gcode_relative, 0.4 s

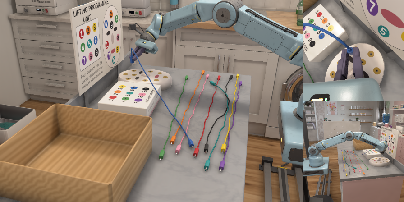R 797 -71 130, 41 71 -57, 86 -50 0, 11. Base. Camera 342 1142 554, 26 -86 -44, -96 -29 0

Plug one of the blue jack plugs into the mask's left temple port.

G91 G1 X11.9 Y17.9 Z-30.7 A0.6 B-0.3 C0.1 S0.0
